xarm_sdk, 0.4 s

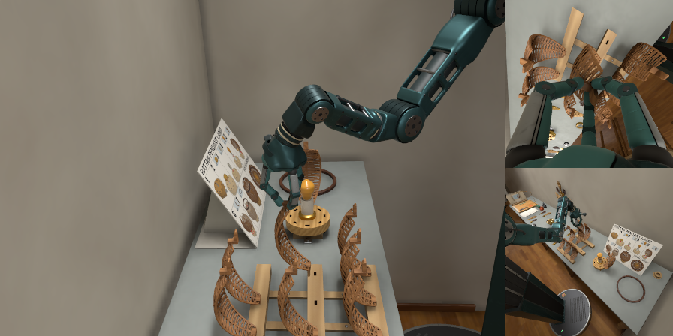R 293 500 293, -3 -2 -100, -85 -52 3, 14, tips 0 -18 152, 12 7 152, -12 7 152. Base. Camera -319 1245 855, 62 -65 -44, -74 -67 -7
arm.set_servo_cartesian([293.4, 500.4, 292.7, 178.1, -0.1, -58.5])
arm.set_gripper_position(83)
arm.move_thumb(0.0, -18.1, 151.7)
arm.move_index(12.2, 7.0, 151.7)
arm.move_middle(-12.4, 7.2, 151.9)
base.move(0.0, 0.0, 0.0)

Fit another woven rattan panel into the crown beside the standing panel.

arm.set_servo_cartesian([380.9, 418.9, 305.8, 177.8, -0.4, -70.8])
arm.set_gripper_position(0)
arm.move_thumb(0.0, 1.8, 141.1)
arm.move_index(-11.7, -7.3, 134.2)
arm.move_middle(12.6, -7.8, 133.9)
base.move(0.2, 0.0, 0.0)
